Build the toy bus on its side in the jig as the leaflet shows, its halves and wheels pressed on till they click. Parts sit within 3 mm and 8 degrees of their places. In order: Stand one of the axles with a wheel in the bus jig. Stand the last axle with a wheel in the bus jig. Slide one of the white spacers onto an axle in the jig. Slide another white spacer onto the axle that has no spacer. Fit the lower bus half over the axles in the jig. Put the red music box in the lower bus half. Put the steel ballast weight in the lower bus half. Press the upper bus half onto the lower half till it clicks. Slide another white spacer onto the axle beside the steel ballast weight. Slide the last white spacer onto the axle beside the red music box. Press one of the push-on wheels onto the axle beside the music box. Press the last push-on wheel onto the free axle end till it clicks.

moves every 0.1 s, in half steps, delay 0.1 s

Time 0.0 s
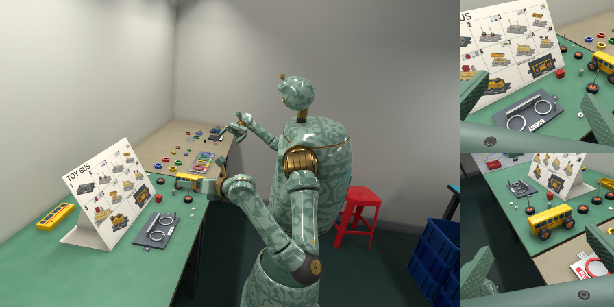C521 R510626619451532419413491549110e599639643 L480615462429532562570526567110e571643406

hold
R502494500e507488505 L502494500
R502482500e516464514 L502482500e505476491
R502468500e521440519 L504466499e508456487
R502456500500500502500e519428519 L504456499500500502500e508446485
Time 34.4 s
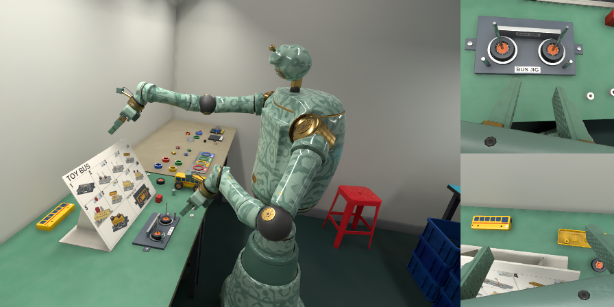C521 R384599535437576488481500598110e479571580 L476654480448582523538499592039e539607404

L536520597500534500500
L538520598500534500500
L536520597500534498500
L523526584498526498500
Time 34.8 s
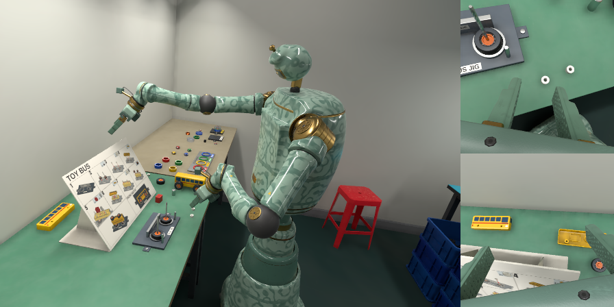C521 R384599535437576488481500598110e479571580 L483659502456583535561499579039e533613415

L512532566498520498500e486526549
L503530543e494520533
L495524522502504500500
L493512505
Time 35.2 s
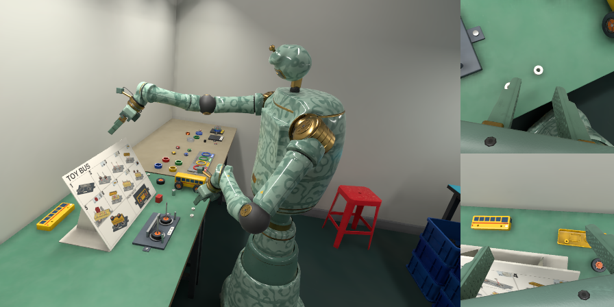C521 R384599535437576488481500598110e479571580 L484665513460583538568499573039e531617423

hold
hold
hold
L495510507
L488522517
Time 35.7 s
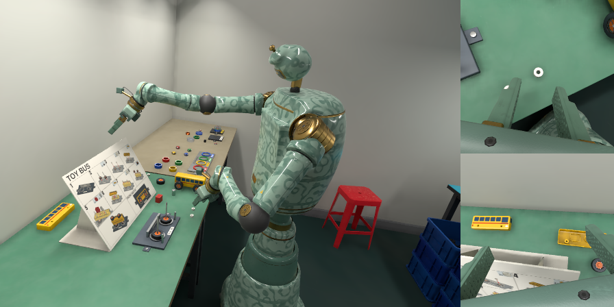C521 R384599535437576488481500598110e479571580 L484666513460583539569499573039e530617424

L483530520
L483532520
L484532518
L486528516
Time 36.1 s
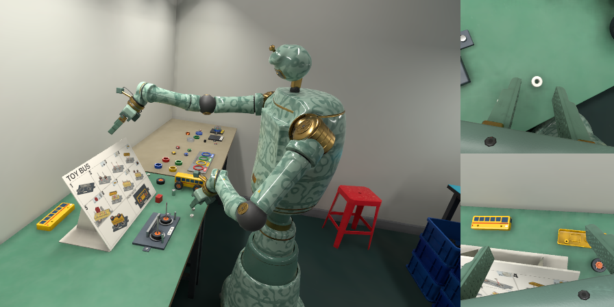C521 R384599535437576488481500598110e479571580 L480673517460583539569499573039e529619430

L488522513
L493516509
L498508504
L500502502
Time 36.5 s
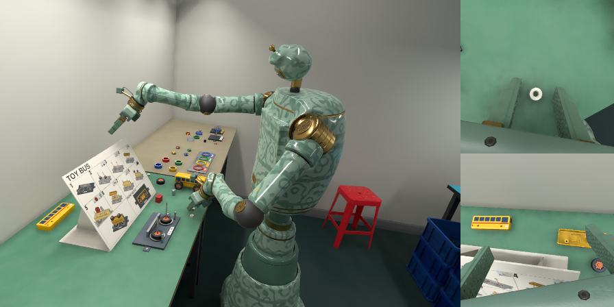C521 R384599535437576488481500598110e479571580 L477678520460583539569499573039e528620433

hold
hold
L500500500500500500471
hold
hold
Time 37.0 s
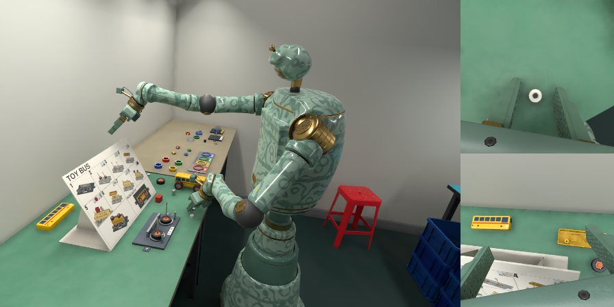C521 R384599535437576488481500598110e479571580 L477678520460583539569499573024e528620433

hold
hold
L502498500500498500496
hold
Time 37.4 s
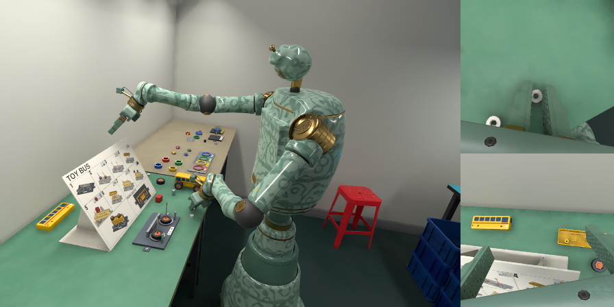C521 R384599535437576488481500598110e479571580 L477678520460583539568499573013e528620433

hold
hold
L499480496
L495458489500496500500
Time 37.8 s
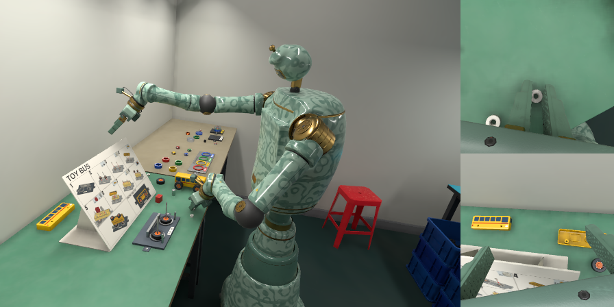C521 R384599535437576488481500598110e479571580 L477676520460583539568499573013e528620432

L482444469500486500500
L470440448500476500500
L462440433498470500500
L457438424498468502500e502482468
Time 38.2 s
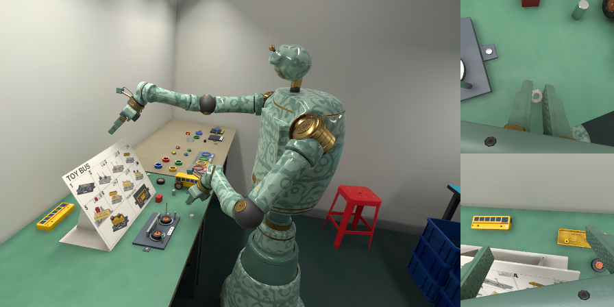C521 R384599535437576488481500598110e479571580 L471663509454583531555499583013e527615426

L456438422500466500500
L457442424500466500500
L462446433498468500500
L467456441498472500500
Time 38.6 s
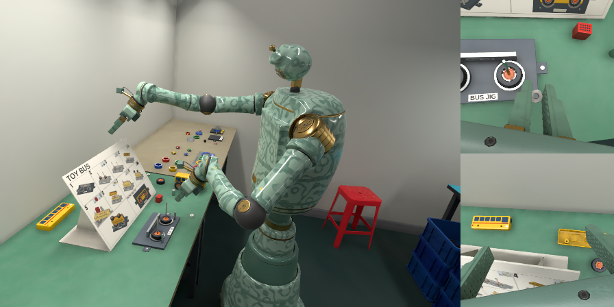C521 R384599535437576488481500598110e479571580 L462650492448583518533499595013e526610420

L479480461500482500500
L491504479500492502500
L497508492500496502500
hold
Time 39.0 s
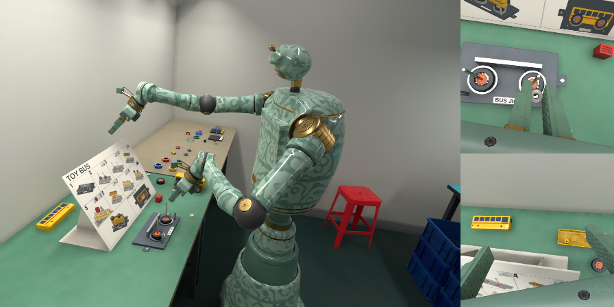C521 R384599535437576488481500598110e479571580 L459649487446583514524499597013e527609418

hold
hold
hold
L487502504
L473504509
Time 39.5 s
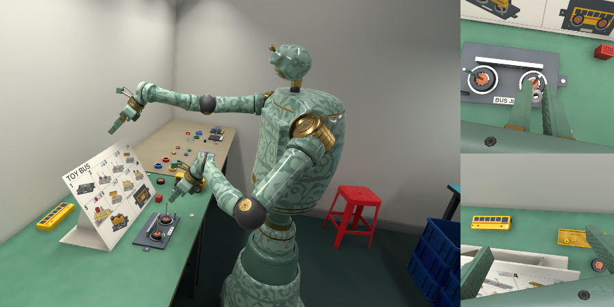C521 R384599535437576488481500598110e479571580 L457649487446583513524500597013e526609419

L470506510
L475508509
L487510504
L498512502
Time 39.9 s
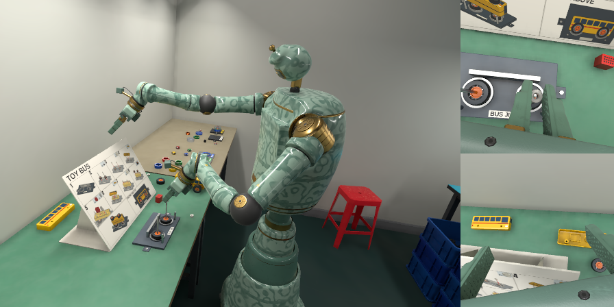C521 R384599535437576488481500598110e479571580 L452651489446583513524500597013e523609422

L502516500
L500520500
L500528500
L502538500
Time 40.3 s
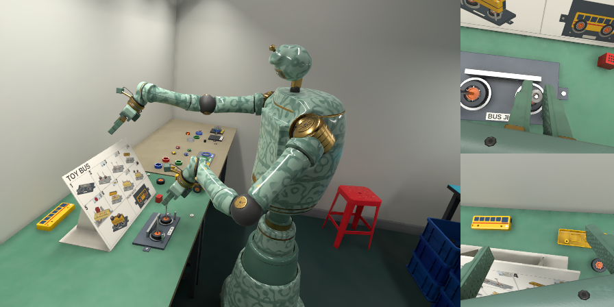C521 R384599535437576488481500598110e479571580 L452656489446583514524500597013e524611423

L502544500
L502546500
L502544500
L500536500
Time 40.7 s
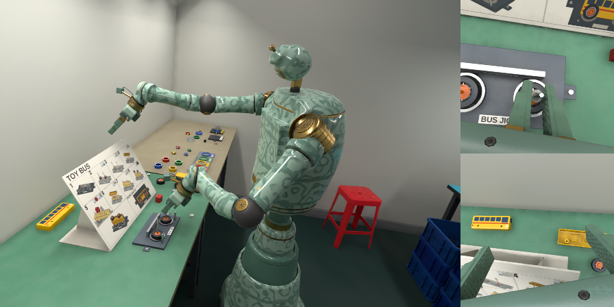C521 R384599535437576488481500598110e479571580 L452667489446583513524500597013e526614424

L500526500
L502520500
L502510500
hold
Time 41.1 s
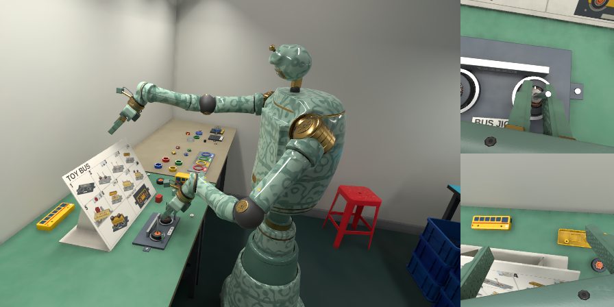C521 R384599535437576488481500598110e479571580 L452671489446583514524499597013e527615425

hold
L500500498500500500514
hold
hold
hold
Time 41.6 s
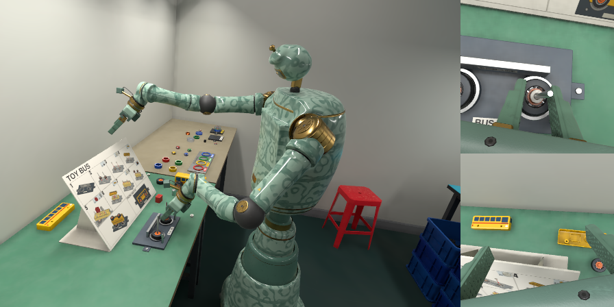C521 R384599535437576488481500598110e479571580 L452671489446583514524499597027e527615425

L502488502
L502470502
L508456497500502500500
L521446493500504500500e505490476
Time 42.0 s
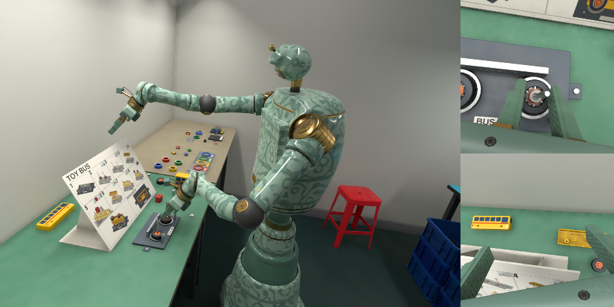C521 R384599535437576488481500598110e479571580 L452667489446583514524499597027e526613423

L542456487500508500504e521492464
L571480481500516498500e539492449
L589496485500520498504
L594500504500522500500
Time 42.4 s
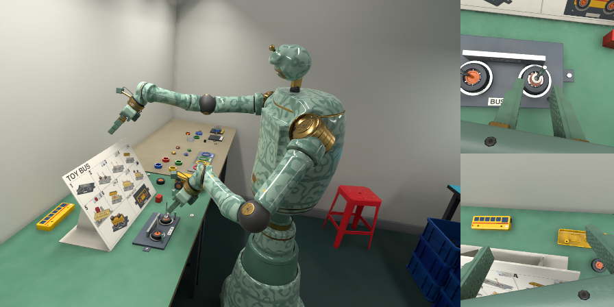C521 R384599535437576488481500598110e479571580 L464660485448583519532499595035e534612413

L589502530500522500503
L578502554500522498500
L558508564498518498500
L537520559500514500500
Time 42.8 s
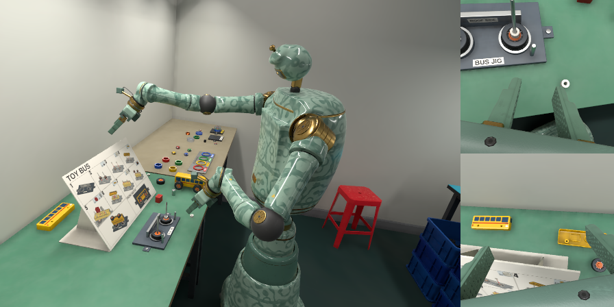C521 R384599535437576488481500598110e479571580 L482660493452583527547499588038e538615413

L514526544500510500500
L499524524
L495516509
L498508504
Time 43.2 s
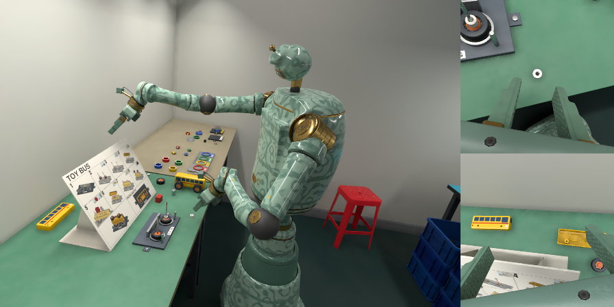C521 R384599535437576488481500598110e479571580 L484665501453583529552500585038e537618418

hold
hold
hold
L491516505
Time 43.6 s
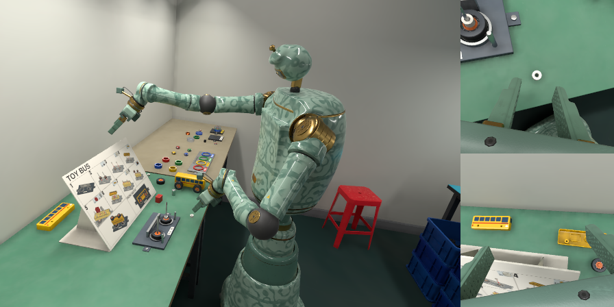C521 R384599535437576488481500598110e479571580 L484666502453583529552499585038e537618418

L482534512
L478540515502500500500
L476538515
L480532512
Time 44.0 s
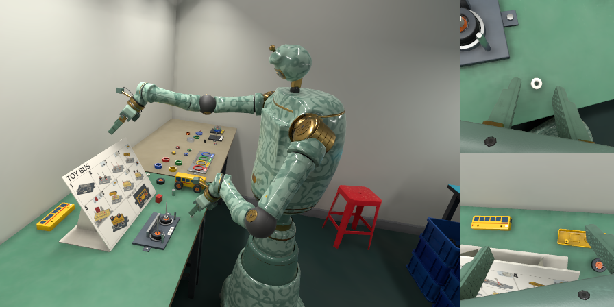C521 R384599535437576488481500598110e479571580 L479674505453583530552499585038e535619423

L487524508
L493512505
L498504504
hold
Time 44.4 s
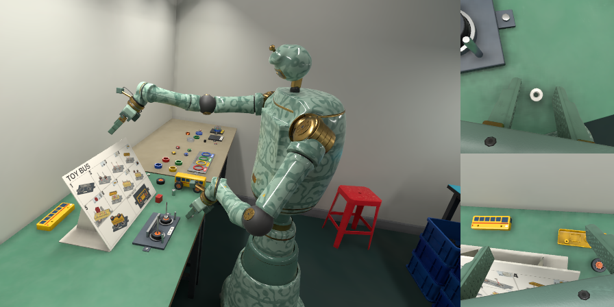C521 R384599535437576488481500598110e479571580 L477678506453583530552499585038e534620425

hold
L502500500500500500471
hold
hold
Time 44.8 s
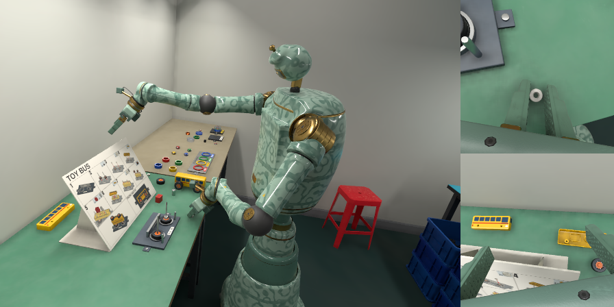C521 R384599535437576488481500598110e479571580 L477678506453583530552499585013e534620425

L500498500
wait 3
L501480496500498500500
L497460490500496500500
L484452470500490500500
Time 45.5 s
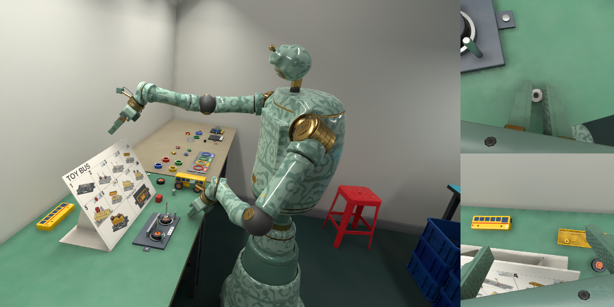C521 R384599535437576488481500598110e479571580 L477675505453583529551499586013e534619424

L472448450500482500500
L464448433500474500500e504484470
L459450424500472500500
L458452422498472500500
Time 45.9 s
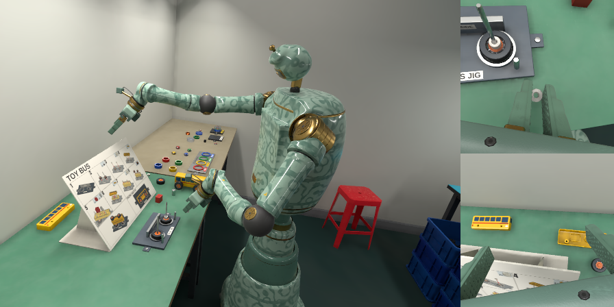C521 R384599535437576488481500598110e479571580 L470664493449583522538498593013e534615417

L458452422498472502500
L460452420500470500500
L462452422500472500500
L466458433498476500500
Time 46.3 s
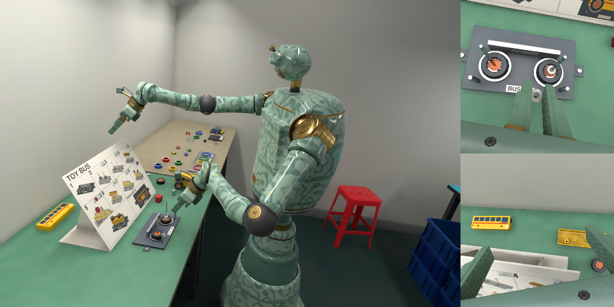C521 R384599535437576488481500598110e479571580 L461653475446583510516499599013e533608410

L471466444498478500500
L481486463500486500500
L490508481500494502500
L497510492
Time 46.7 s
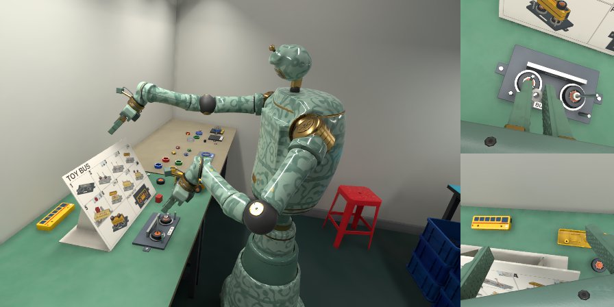C521 R384599535437576488481500598110e479571580 L455648465445584502503499600013e533606408

hold
hold
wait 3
L502498502
hold
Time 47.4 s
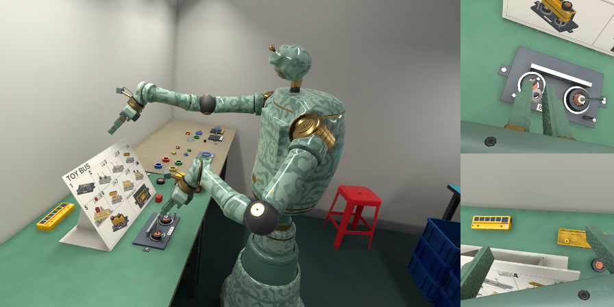C521 R384599535437576488481500598110e479571580 L455649464444583502503500600013e533606408

hold
hold
L484502500
L470506500
L474510501
